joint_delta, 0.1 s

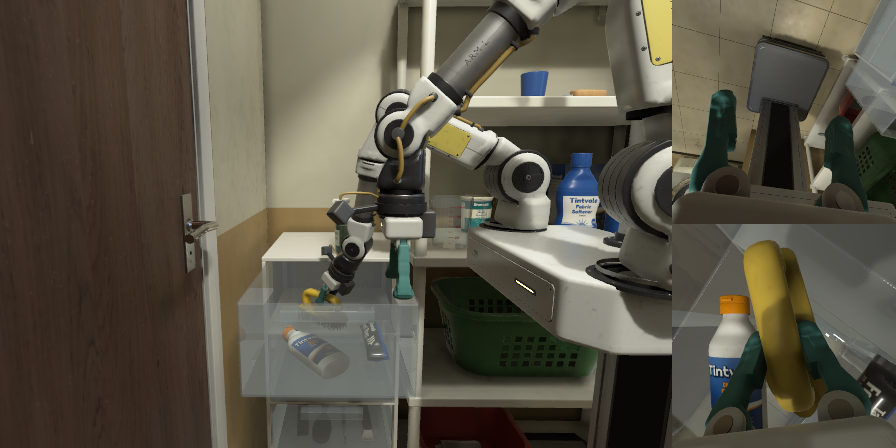R joints 1 55 -16 115 12 -18 21, 461 -347 118, 42 -35 -84, -65 -76 -1, 20. L joints -18 4 -2 134 1 43 16, 339 96 313, 0 0 -100, 0 -100 0, 72. Torso joints 661. Camera 418 594 471, 2 -99 -16, -100 -2 0

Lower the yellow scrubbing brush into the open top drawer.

R561565529454461470503480 L500501500500499500501500
